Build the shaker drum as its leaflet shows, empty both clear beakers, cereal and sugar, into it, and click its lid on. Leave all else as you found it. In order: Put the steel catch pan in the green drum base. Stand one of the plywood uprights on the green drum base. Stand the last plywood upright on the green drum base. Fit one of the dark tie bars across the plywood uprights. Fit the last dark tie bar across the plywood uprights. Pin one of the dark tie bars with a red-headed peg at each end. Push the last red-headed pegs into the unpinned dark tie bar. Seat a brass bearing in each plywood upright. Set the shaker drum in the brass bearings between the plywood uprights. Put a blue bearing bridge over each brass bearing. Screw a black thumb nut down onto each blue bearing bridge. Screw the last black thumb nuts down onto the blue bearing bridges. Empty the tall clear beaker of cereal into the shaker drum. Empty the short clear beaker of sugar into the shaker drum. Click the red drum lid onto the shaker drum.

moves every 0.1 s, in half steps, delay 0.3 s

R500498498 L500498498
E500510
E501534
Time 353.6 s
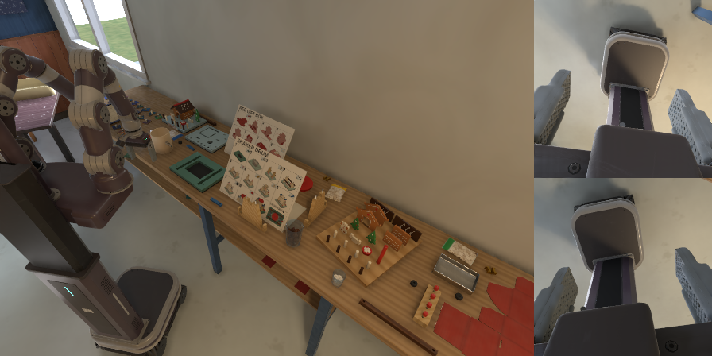C541 R356694506500600500599500484094e357575474 L293688535500600500599500484094e278578491

E503560
E503573
E503562
hold
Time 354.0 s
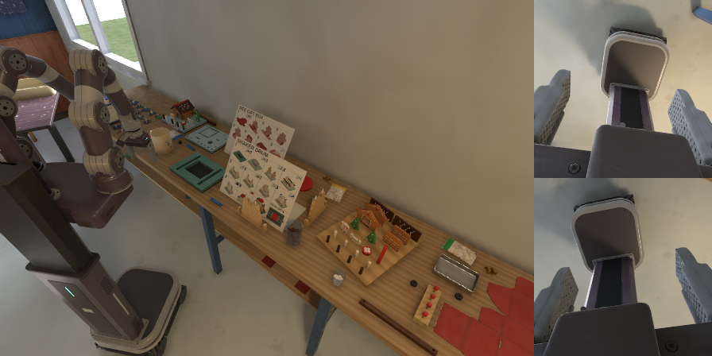C541 R356694506500600500599500484094e357575474 L293688535500600500599500484094e278578491

hold
hold
hold
hold
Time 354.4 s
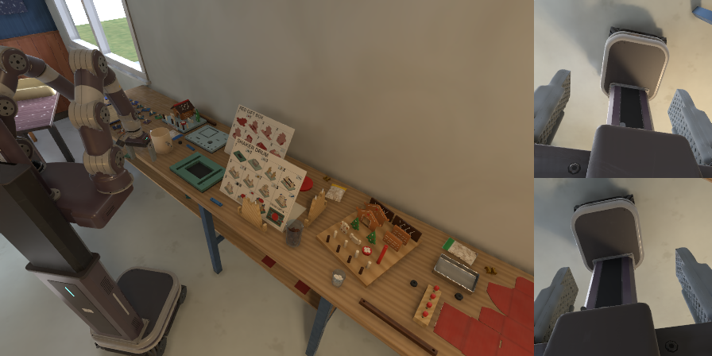C541 R356694506500600500599500484094e357575474 L293688535500600500599500484094e278578491

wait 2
R500496498 L500496498
R500484498e500486500 L500484498e500486500
R500468498e500468500 L500468498e500468500
R499454496e500458498 L499454496e500458498
R499446496e501454492 L499446496e497454494
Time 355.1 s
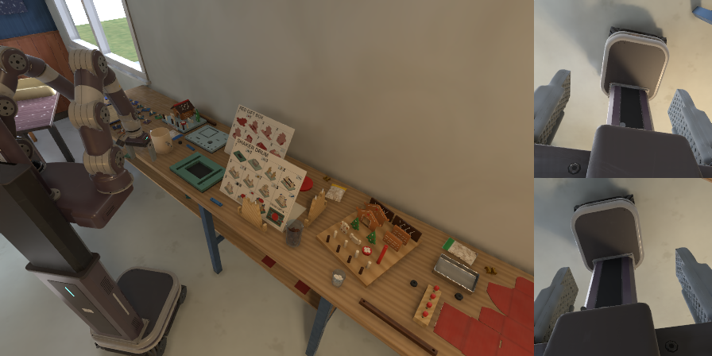C541 R356692506500600500599500484094e357574474 L293687535500600500599500484094e278577491

R500450498e501456494 L500450498e499456496
R500458498e500460502 L500458498e500460502
R500460498e501460504 L500460498e500460502
R500462500e501460504 L500462500e500460502
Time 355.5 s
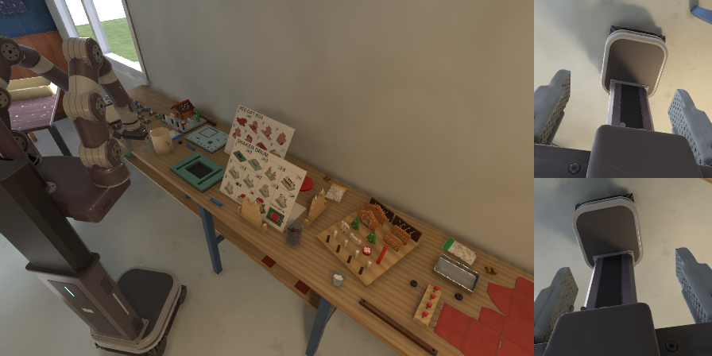C541 R356683506500600500599500484094e357566472 L293677535500600501599500484094e278570490

R500470498e500466510 L500470498e503464508
Re500482510 L499486496e503480508
R500496498
L500498498
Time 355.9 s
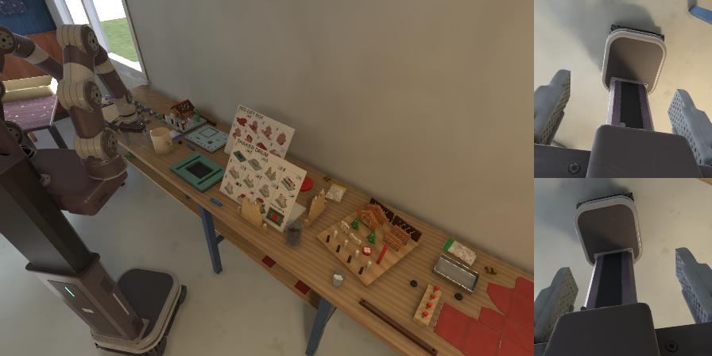C541 R356674506500600500599500484094e357556473 L293668535500600500599500484094e278559491

hold
hold
E498500
E485497
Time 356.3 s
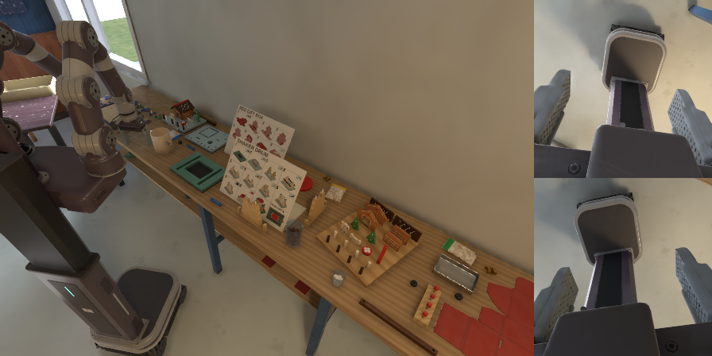C541 R357674506500600500599500484094e357555474 L293668535500600500599500484094e278558492

E460492
E429484
E398477
R499498496 E372472
E355468
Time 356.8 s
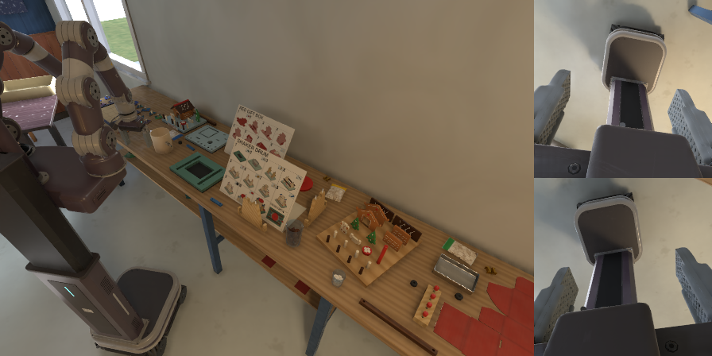C541 R356674506500600500599500484094e357555474 L293668535500600500599500484094e278558492

E348466
E351467
E364470
E385475
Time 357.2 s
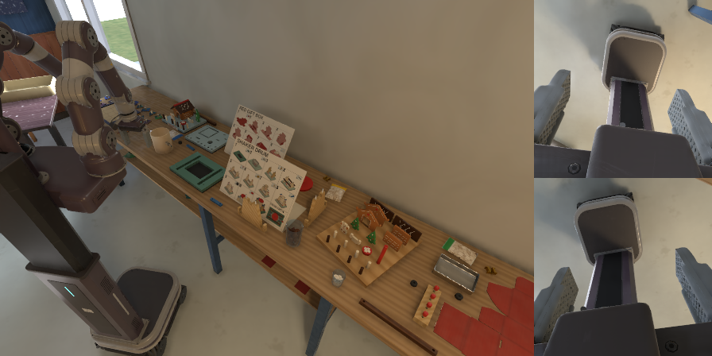C541 R356674506500600500599500484094e357555474 L293668535500600500599500484094e278558491

E416481
E450489
hold
hold
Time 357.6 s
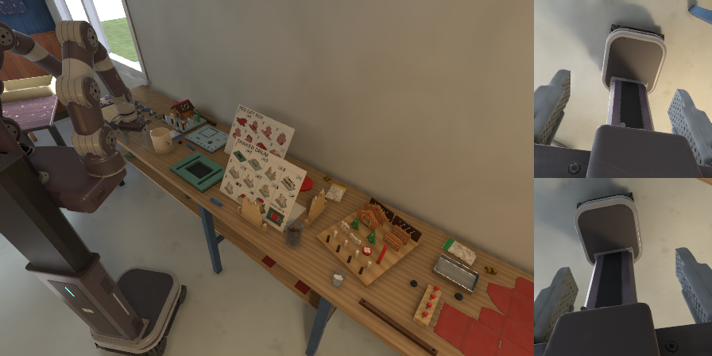C541 R356674506500600500599500484094e357555474 L293668535500600500599500484094e278558492

hold
hold
hold
hold
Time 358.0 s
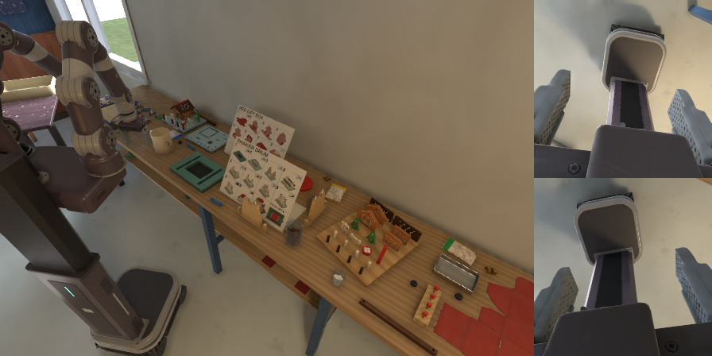C541 R356674506500600500599500484094e357555474 L293668535500600500599500484094e278558492

E502500
E515503
E539508
E571516
E602523
E628529
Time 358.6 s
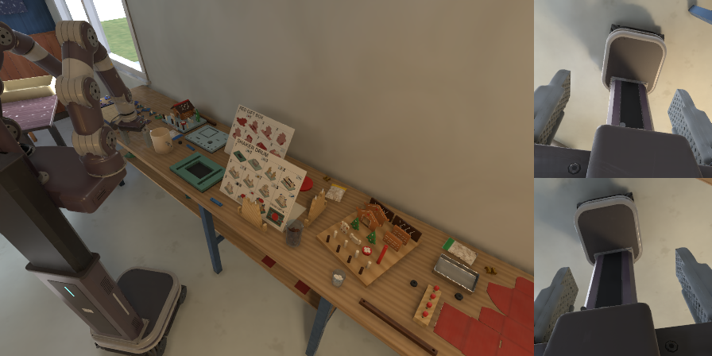C541 R356674506500600500599500484094e357555474 L293668535500600500599500484094e278558492

E645532
E653534
E650533
E637530
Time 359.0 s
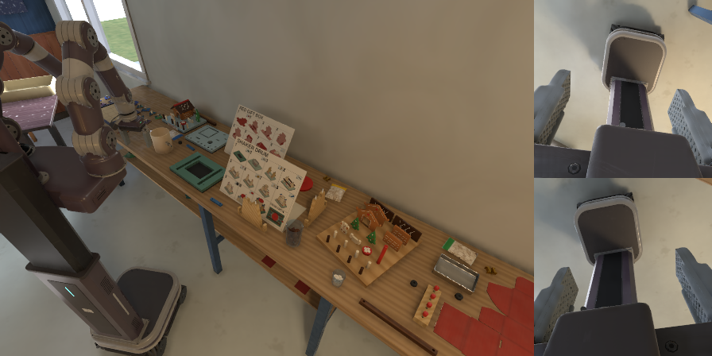C541 R356674506500600500599500484094e357555474 L293668535500600500599500484094e278558491

E615525
E584519
E549511
hold
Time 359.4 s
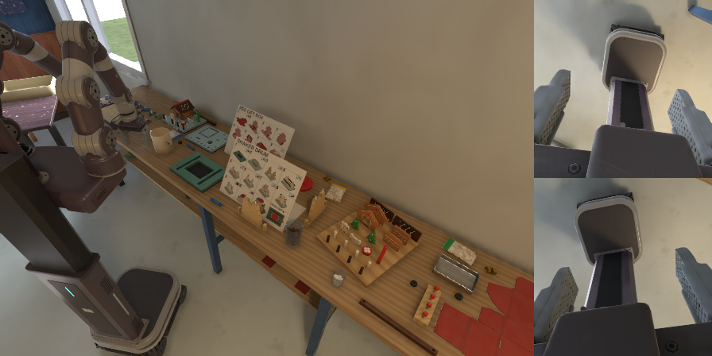C541 R356674506500600500599500484094e357555474 L293668535500600500599500484094e278558491

hold
hold
hold
hold
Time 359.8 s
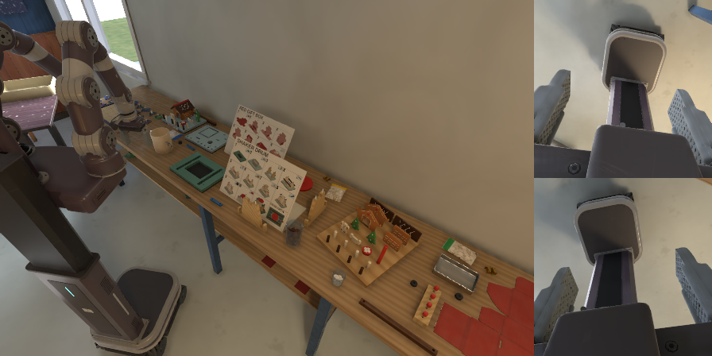C541 R356674506500600500599500484094e357555474 L293668535500600500599500484094e278558491

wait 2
B500496497
B499488493
B499479487
B498472482
B497464477
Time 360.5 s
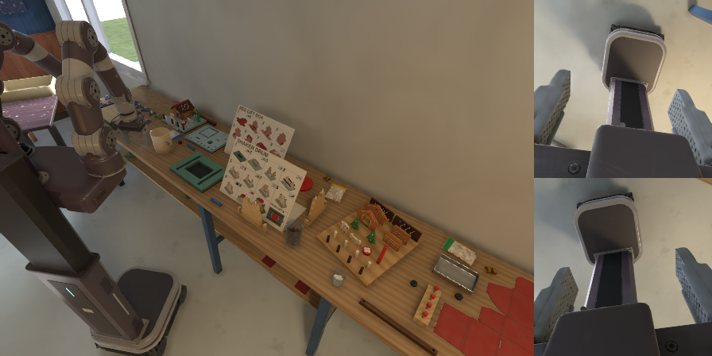C541 R357674506500600500599500484094e360555473 L294668535500600500599500484094e281558491

B497456473
B496451469
B495445465
B495441462
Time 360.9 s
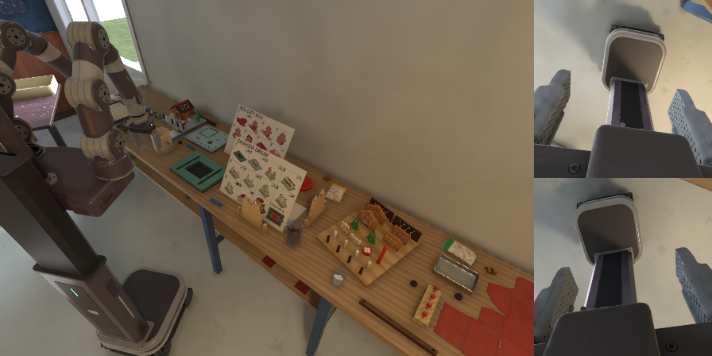C541 R375674499500600500598500478094e378555466 L314668532500600500597500478094e300558489

B495437460
B494433458
B494432457
B493430455
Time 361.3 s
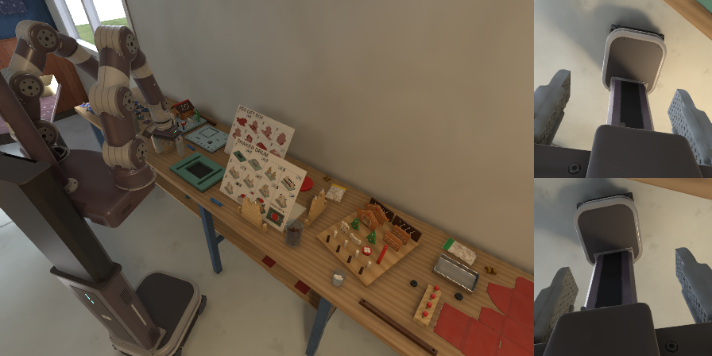C541 R406674485500600500594500467094e406555451 L348668525500600500594500467094e331558483

B493430456
B494431457
B494433458
B494437460
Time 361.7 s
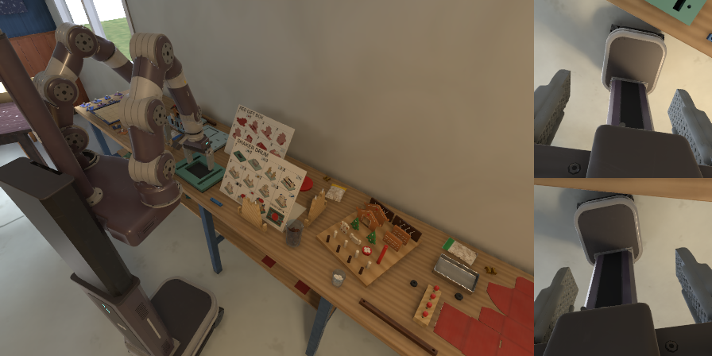C541 R442674464500600500589500455094e437555430 L390668511500600500589500455094e367558472

B495442463
B496446465
B496452469
B497460474
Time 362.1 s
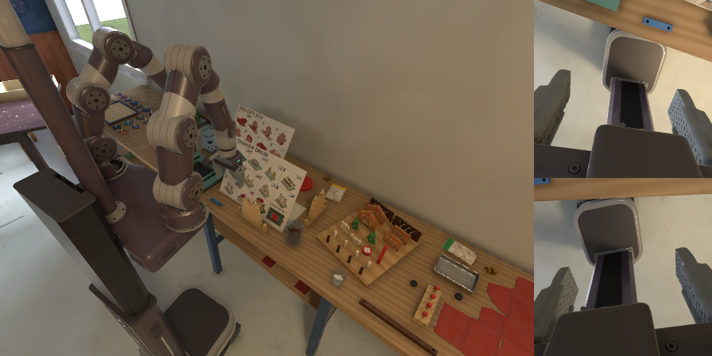C541 R473674439500600500583500444094e462555407 L427668492500600500583500444094e399558457

B497467479
B498473483
B499481488
B500490494
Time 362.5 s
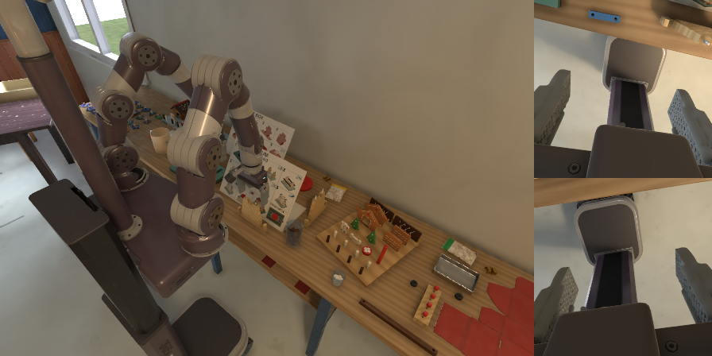C541 R491674421500600500578500438094e475555393 L450668477500600501578501438094e415558447

B500496498
B502494500
B504486501
B506477501
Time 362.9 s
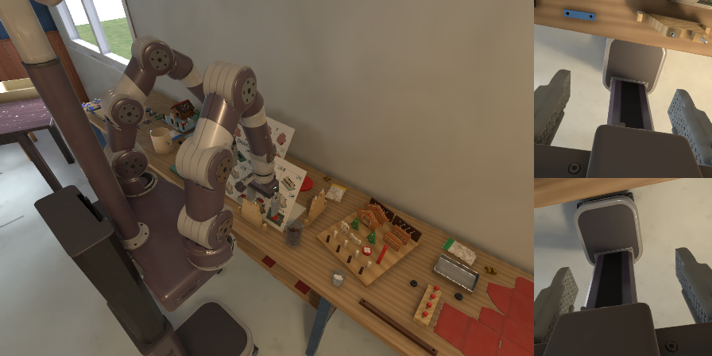C541 R499674412500600500576500435094e482555385 L460668470500600501576500435094e424558441

B508469500
B510461500
B512455500
B513450500
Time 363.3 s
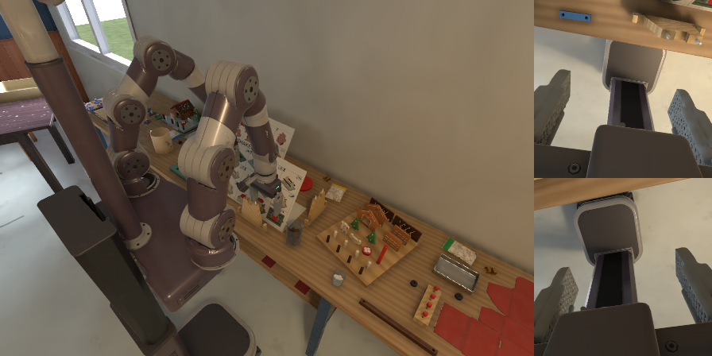C541 R504674410501600500576499435094e491555380 L465668468501600500576499435094e433558437

B515444500
B516440501
B517438501
B518434500
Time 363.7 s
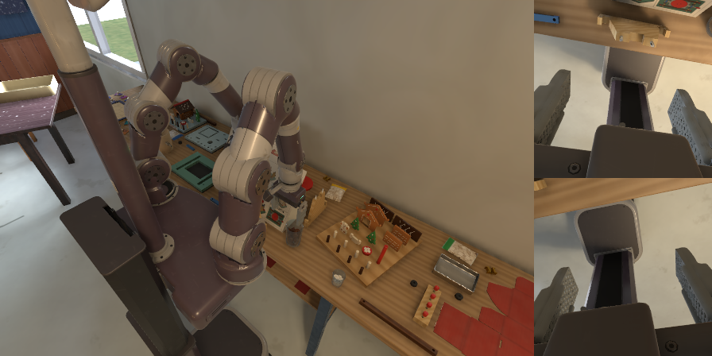C541 R524674400500600500576500435094e511555371 L485668458500600500576500435094e453558427

B518432500
B518432500
B518433500
B517435500
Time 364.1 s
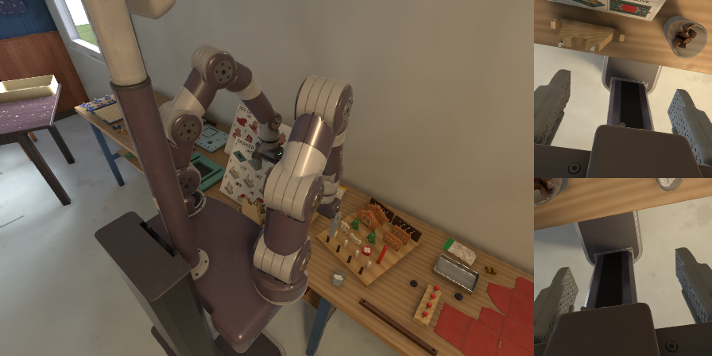C541 R546674389500600500576500435094e531555361 L507668447500600500576500435094e472558418

B516439501
B516441501
B515445500
B513451500
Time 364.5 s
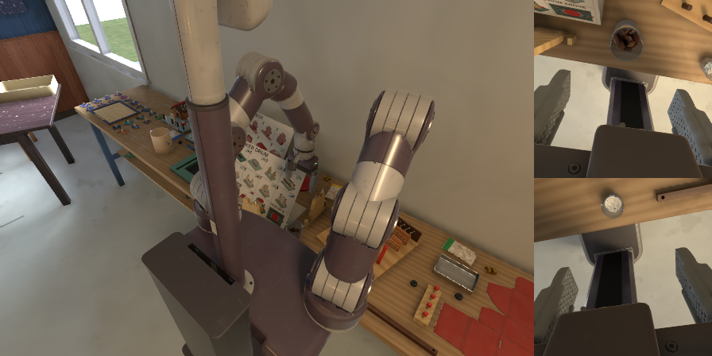C541 R578674374500600500576500435094e564555345 L539668432500600500576500435094e506558402

B512457500
B510463500
B508471500
B505479500
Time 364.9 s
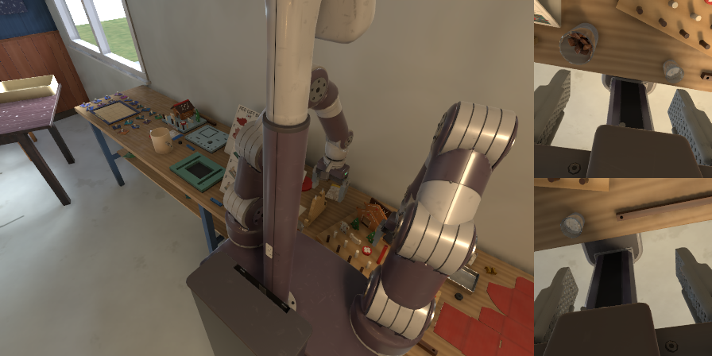C541 R599674364500600500576500435094e585555335 L560668422500600500576500435094e526558392

B503487500
hold
hold
hold
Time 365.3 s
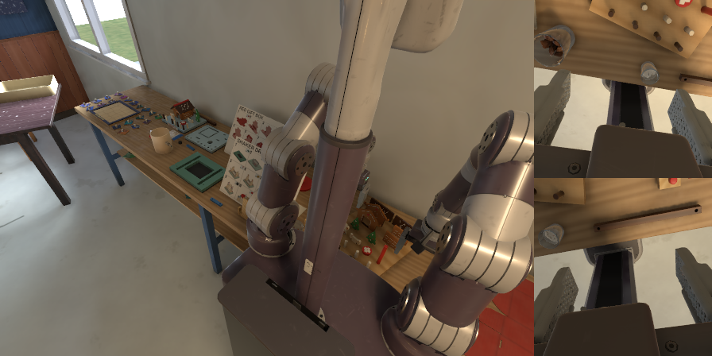C541 R610674359500600500576500435094e594555331 L571668416500600500576500435094e535558387

hold
hold
hold
hold
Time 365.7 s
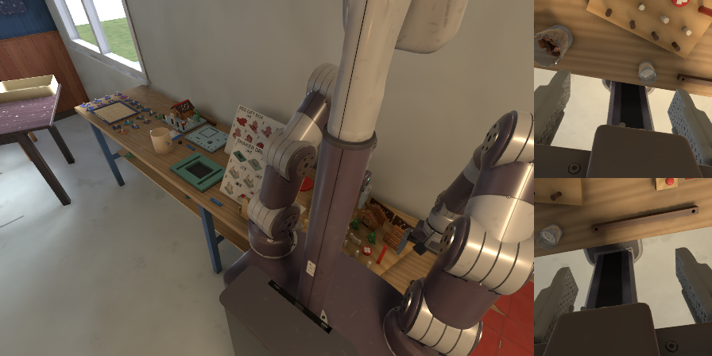C541 R610674359500600500576500435094e594555331 L570668417500600500576500435094e536558387

hold
hold
hold
R517512504500488500494 L493508516500500500495
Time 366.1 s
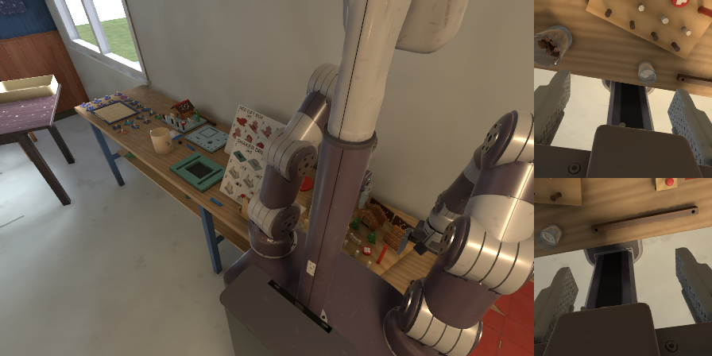C541 R610674359500600500576500435094e594555331 L571668416500600500576500435094e536558387

R539528512500474500483 L489520536500500500486
R559546520500460500500 L484534558
R576558527500450500488 L478542576500500500490
R583562529500446500500 L475546585
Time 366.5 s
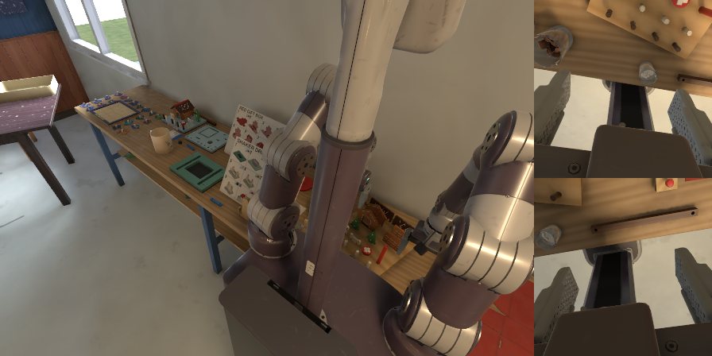C541 R612675359500600500578500438088e596556332 L570669418500600500576500435089e536559388

R583564529502444499490 L473548586502500499490
R583564526503442497500 L472546584
R583562526500442497492 L471546583503500500490
R584562528500442497500 L472548584
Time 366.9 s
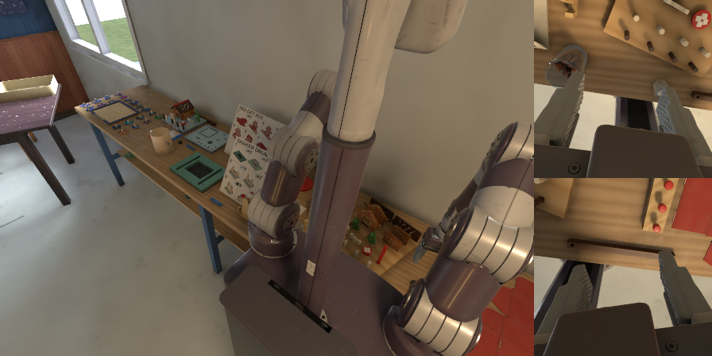C541 R627687365499600500595501468065e609567342 L566677434500600499576499435070e538566401

R586564529502442499494 L474548583501498502494
R584564528503444497500 L479550571
R584564528503444497493 L483550554
R584562528502442499500 L489542528
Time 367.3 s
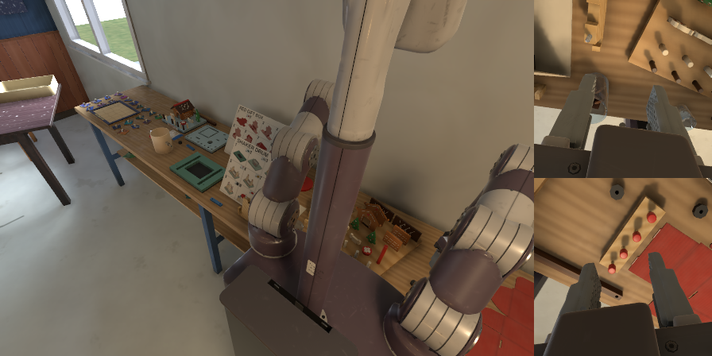C541 R646701372499600499599501512047e623583348 L560688453501600499576499435050e537577415

R584562528500444497496 L495530507
R575564523502450496500 L499516498
R557562517503460497500
R532552510503476497500
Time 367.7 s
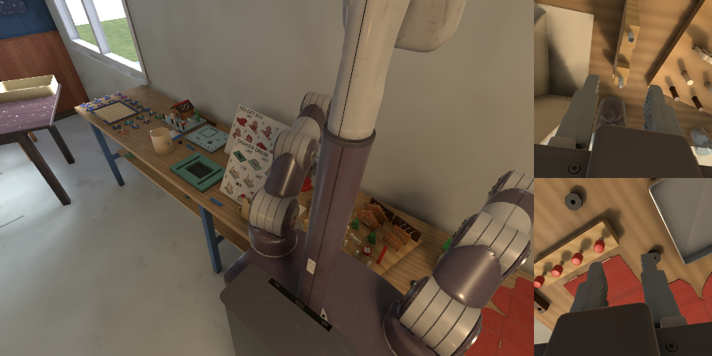C541 R667717379499600499582501557030e636608351 L557700465500600499576500436044e537590425

R511536504
R502518499
R499504498
hold
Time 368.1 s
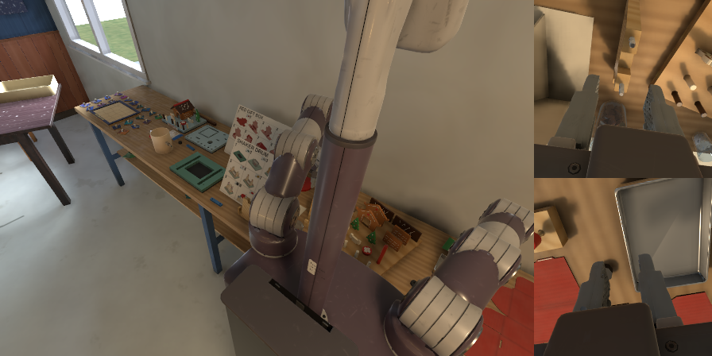C541 R677729383499600500567501575030e639624351 L557701465500600500576500436044e537590425

R499498498500500500500
R499498498
hold
hold
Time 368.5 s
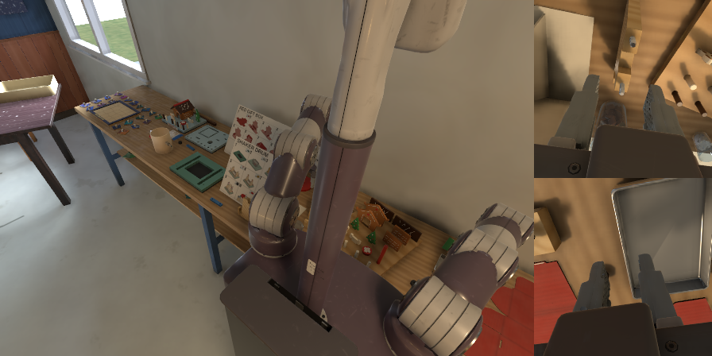C541 R677731383500600500567500575030e639625351 L557701465500600500576500436044e537590425

hold
R497496497
L497496497
hold
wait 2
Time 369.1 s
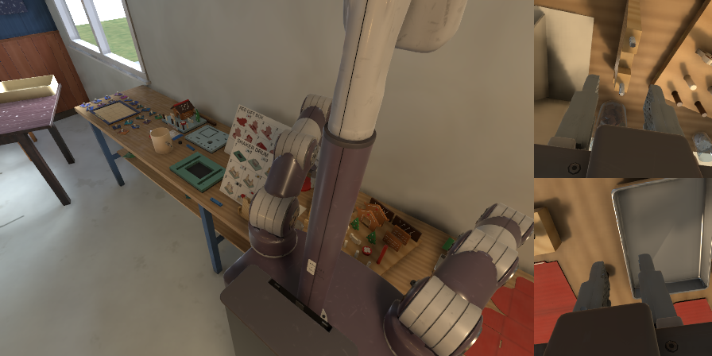C541 R677731383500600500567500575030e639625351 L557701465500600500577500436044e537590425

R502514496 L499514496
R505530493 L499532496500502500500
R503540492 L499544496
R500542494 L499550496
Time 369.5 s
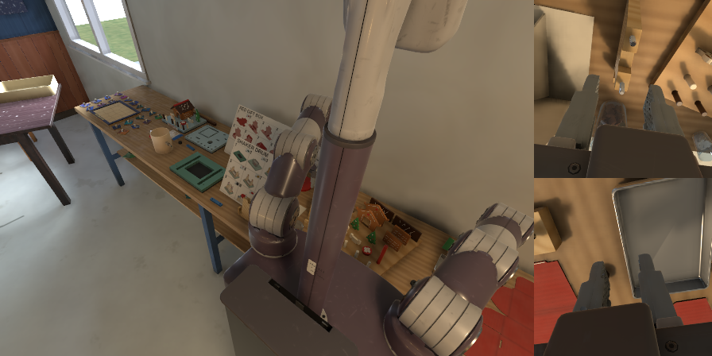C541 R678732382500600500567500575030e639626351 L557702464500600500577500436044e537591425

R497536497 L500548497502500499500
R497522500 L499540498
R497510500 L497530497
L497520497
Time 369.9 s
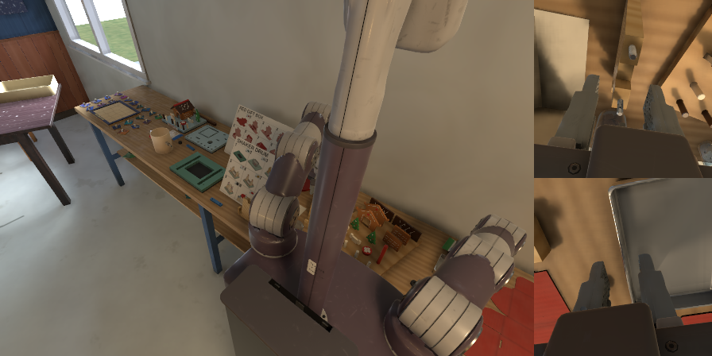C541 R678740382500600500567500575030e639634350 L557712464500600499576500435044e538597427

L499510498
hold
hold
R497498497500500500470 L499496498500500500460
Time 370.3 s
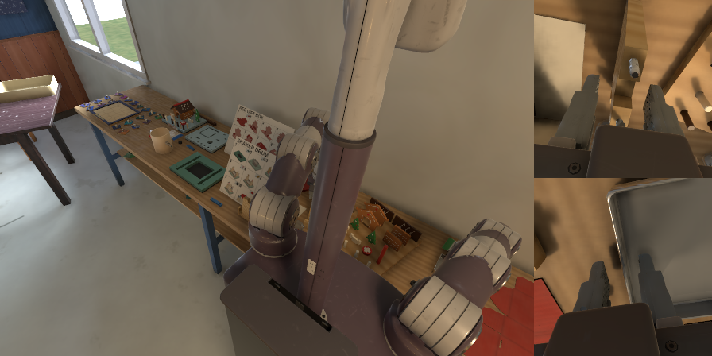C541 R678742382500600500567500575030e639638350 L557718464500600500576500435044e539603429

L499498498500500500460
L499498498500500500464
hold
hold
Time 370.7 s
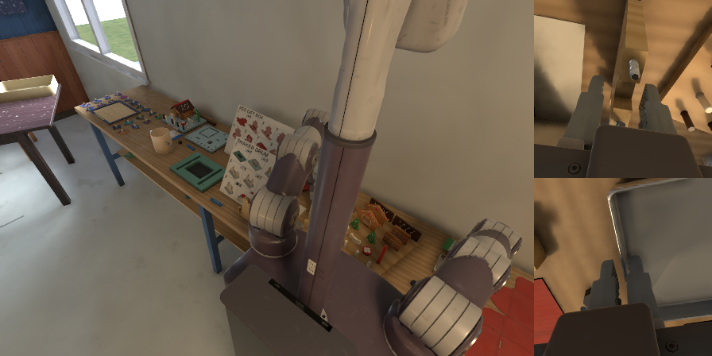C541 R678743382500600500567500575002e639637350 L557718464500600500576500435020e539603429

hold
R499476498 L499476498
R498454494 L500450500
R482438476 L500420500
R461432454 L495400494
R448430439500498500500 L481396477
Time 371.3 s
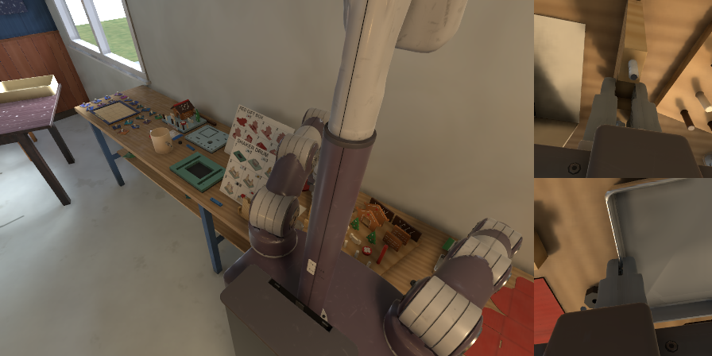C541 R678741382500600500567500575002e639636350 L557717464500600500576500435015e539602428

R444432432 L466404460
R444434432 L456414448
R444438435 L449424441
R443438433 L444430435
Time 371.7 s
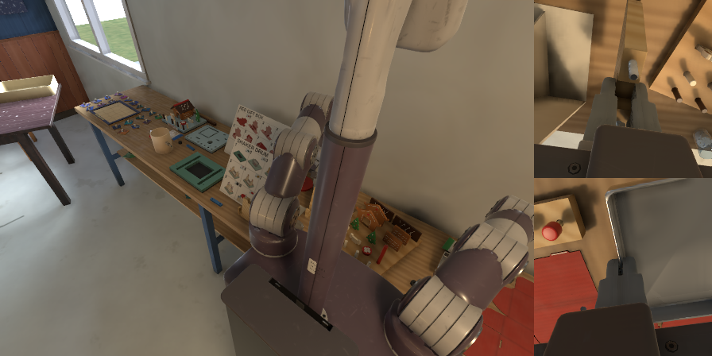C541 R670726372501600501566499575002e638608347 L555695461500600500576500435015e534581420

R444438432498498501500 L440434430
R444438432 L439440426
R443438433 L438446427
R444438432 L440452430
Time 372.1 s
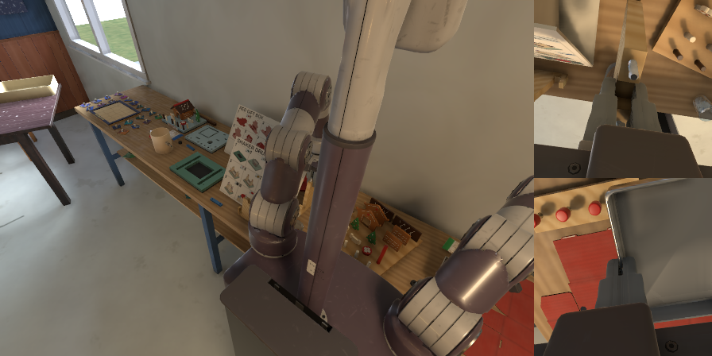C541 R658712357501600501566499575002e633589340 L544679448501600501576500435015e524565406

R444436432 L445458436
R447442438498498501500 L460470453
R455450447e469448464 L474480470e490492479
R469464461 L487490485
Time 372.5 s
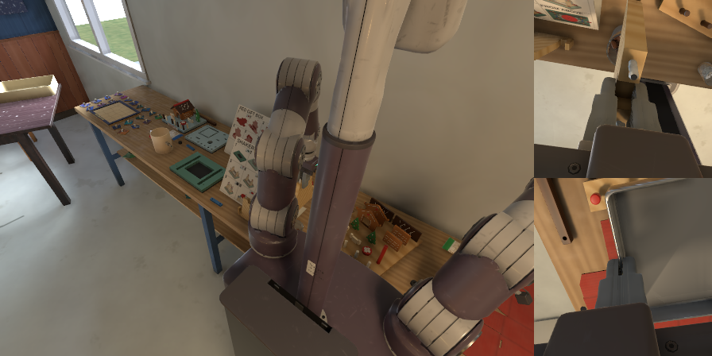C541 R646699343501600501565499576002e626574330 L531668433501600501576500435015e515555391

R479478476
R490488488
hold
hold
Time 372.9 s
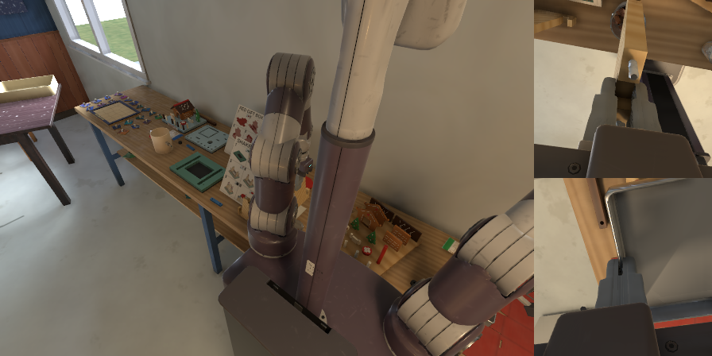C541 R637690333501600500565499576002e620565324 L526664427500600500576500435015e513552387

hold
hold
hold
B500503500
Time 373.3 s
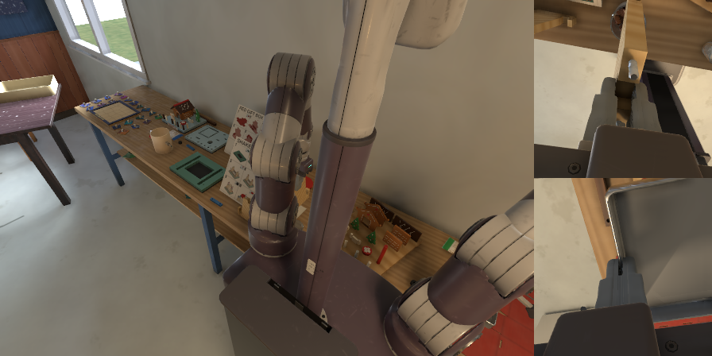C541 R636689332500600500565500576002e619565323 L526665428500600500576500435015e513552387

B500507500
B500512500
B500518500
B500523500
B500528500
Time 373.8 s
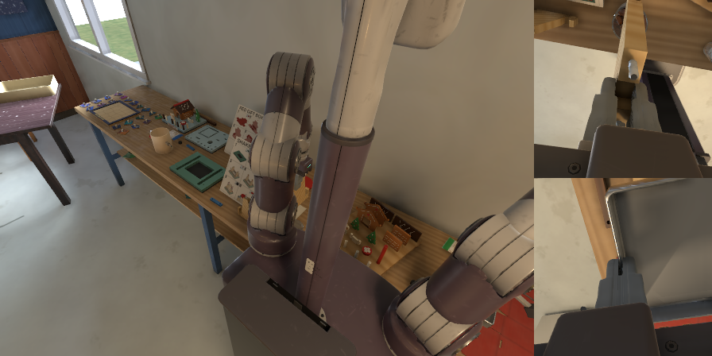C541 R635689333500600500565500576002e617565325 L525664429500600500576500435015e511552389

B500532500
B500537500
B500542500
B499546500
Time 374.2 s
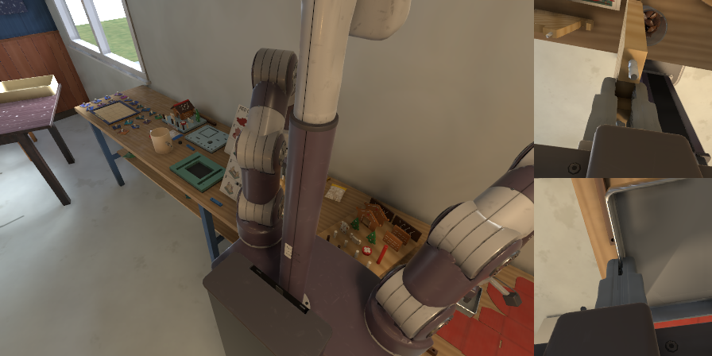C541 R625689341500600500565500576002e608565333 L515665437500600500576500435015e502552397

B499550500
B500554500
B500557500
B500560500
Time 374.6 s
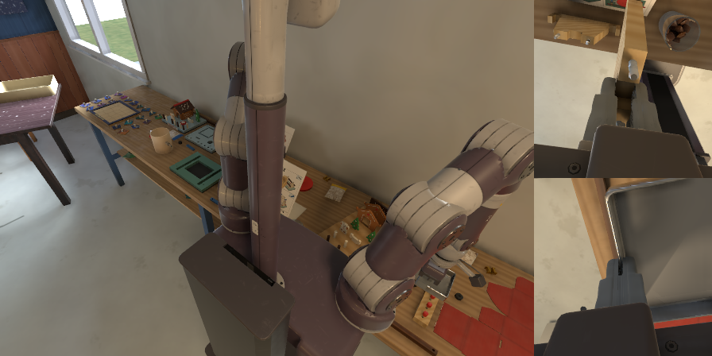C541 R610689354500600500565500576002e593565345 L500664450500600500576500435015e487552409

B500563500
B500565500
B499568500
B499570500
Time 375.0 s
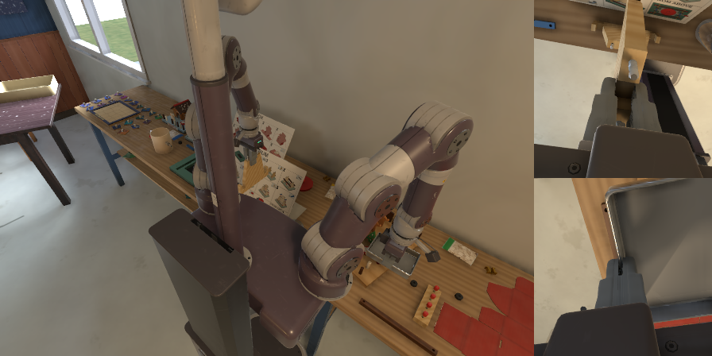C541 R590689371500600500565500576002e573565362 L480665467500600500576500435015e467552427

B500572500
B500574500
B500573500
B499574500
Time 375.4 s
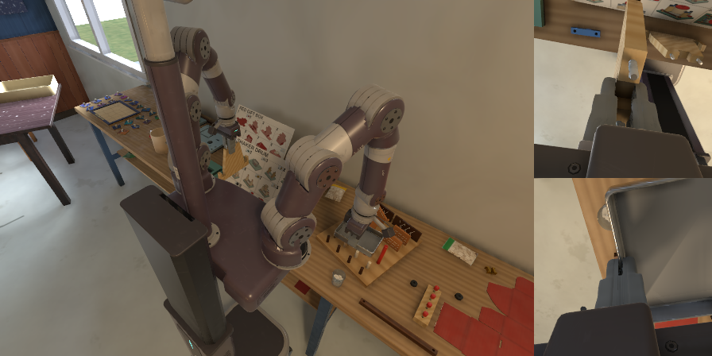C541 R570689388500600500565500576002e556565377 L460664484500600500576500435015e450552441

B499574500
B500573500
B500573500
B500572500
